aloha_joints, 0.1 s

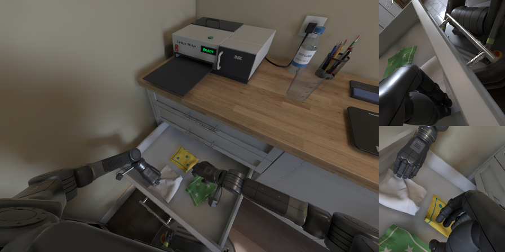R joints 39 29 -82 98 29 -32 14, 353 44 623, 7 16 -98, 43 88 18, 29, tips 15 25 124, 21 69 125, 4 69 125, -13 69 122, -28 71 109. L joints 26 45 -59 64 100 -61 -118, 304 297 499, 0 0 -100, 35 94 0, 0, tips 13 -39 125, 22 -48 125, 4 -49 125, -13 -47 122, -27 -49 109. Torso joints 241. Base. Head 14 46. Camera 112 21 1323, 61 17 -78, 24 -97 -2
[0.453, 0.787, -1.024, 1.124, 1.737, -1.072, -2.057, 0.00, 0.013, -0.039, 0.125, 0.022, -0.048, 0.125, 0.004, -0.049, 0.125, -0.013, -0.047, 0.122, -0.027, -0.049, 0.109, 0.684, 0.498, -1.428, 1.719, 0.500, -0.553, 0.246, 0.30, 0.015, 0.025, 0.124, 0.021, 0.069, 0.125, 0.004, 0.069, 0.125, -0.013, 0.069, 0.122, -0.028, 0.071, 0.109, 0.241, 0.000, 0.000, 0.000, 0.244, 0.804]

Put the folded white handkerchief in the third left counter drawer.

[0.443, 0.791, -1.021, 1.120, 1.742, -1.070, -2.070, 0.00, 0.016, -0.058, 0.119, 0.020, -0.040, 0.121, 0.005, -0.046, 0.123, -0.013, -0.047, 0.122, -0.028, -0.049, 0.109, 0.684, 0.498, -1.428, 1.719, 0.500, -0.553, 0.246, 0.30, 0.015, 0.025, 0.124, 0.021, 0.069, 0.125, 0.004, 0.070, 0.126, -0.013, 0.069, 0.122, -0.027, 0.070, 0.109, 0.241, 0.000, 0.000, 0.000, 0.244, 0.804]
